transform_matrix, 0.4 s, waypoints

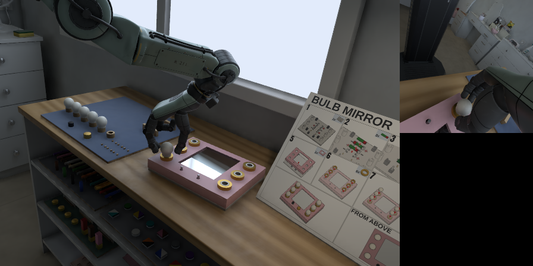R 533 -140 73, 0 1 -100, -59 81 0, 40, tips 19 26 149, 31 86 150, 9 86 150, -13 48 79. Base. Camera -21 -716 498, 69 58 -43, 67 -74 9
matrix: -0.810 -0.586 0.001 0.533 -0.586 0.810 0.005 -0.140 -0.004 0.004 -1.000 0.073; gripper: 0.040; thumb: 0.019 0.026 0.149; index: 0.031 0.086 0.150; middle: 0.009 0.086 0.150; ring: -0.013 0.048 0.079
base: 0.000 0.000 0.000

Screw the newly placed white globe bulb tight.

matrix: -0.802 -0.597 -0.007 0.532 -0.597 0.802 -0.001 -0.140 0.006 0.003 -1.000 0.074; gripper: 0.033; thumb: 0.019 0.031 0.149; index: 0.031 0.081 0.150; middle: 0.009 0.082 0.150; ring: -0.013 0.049 0.079
